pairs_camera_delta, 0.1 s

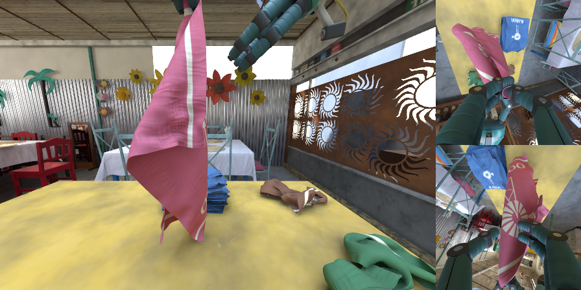R 41 -150 249, -70 58 42, -13 47 -87, 31, tips 0 -24 145, 12 23 146, -12 23 146. L -53 -236 235, 25 79 56, -5 -56 82, 0, tips 0 2 144, 12 2 145, -12 -4 147. Base. Head 0 10. Camera 1097, 0 -98 -17

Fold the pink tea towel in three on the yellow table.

R: grip=-1 thumb thumb_x=+0 thumb_y=-1 thumb_z=+1 index index_x=+0 index_y=-1 index_z=+0 middle middle_x=+0 middle_y=+0 middle_z=+0 | L: position x=+0 y=+0 z=+0 thumb thumb_x=+0 thumb_y=-22 thumb_z=-14 index index_x=+0 index_y=+16 index_z=-9 middle middle_x=+0 middle_y=+22 middle_z=-12 | head pan=+0.0 tilt=+0.1
